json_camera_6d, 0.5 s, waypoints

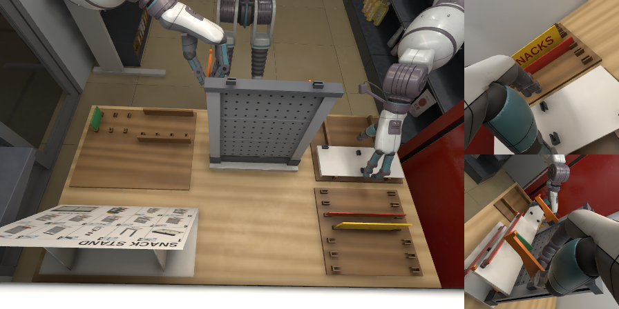R -62 -191 617, 1 73 68, 100 -1 -1, 1, tips 22 48 153, 29 69 154, 6 68 155. L 436 4 817, -4 47 88, 2 -88 47, 118, tips 21 13 152, 30 -123 156, 6 -129 154. Base. Camera 1639, 4 -46 -89
{"right": {"position": [-0.062, -0.191, 0.617], "rotation": [-0.001, -0.679, 0.735, 1.000, -0.009, -0.007], "gripper": 0.001, "thumb": [0.022, 0.048, 0.153], "index": [0.029, 0.069, 0.154], "middle": [0.006, 0.068, 0.155]}, "left": {"position": [0.436, 0.004, 0.817], "rotation": [-0.999, -0.036, -0.024, 0.021, -0.881, 0.474], "gripper": 0.118, "thumb": [0.021, 0.013, 0.152], "index": [0.030, -0.123, 0.156], "middle": [0.006, -0.129, 0.154]}, "base": [0.000, 0.000, 0.000]}

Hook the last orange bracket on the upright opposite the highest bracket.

{"right": {"position": [-0.045, -0.158, 0.625], "rotation": [-0.002, -0.674, 0.738, 1.000, -0.014, -0.010], "gripper": 0.000, "thumb": [0.024, 0.064, 0.147], "index": [0.029, 0.060, 0.150], "middle": [0.006, 0.062, 0.152]}, "left": {"position": [0.436, 0.004, 0.816], "rotation": [-0.999, -0.037, -0.024, 0.021, -0.880, 0.474], "gripper": 0.119, "thumb": [0.021, 0.013, 0.152], "index": [0.030, -0.128, 0.154], "middle": [0.006, -0.129, 0.154]}, "base": [0.000, 0.000, 0.000]}
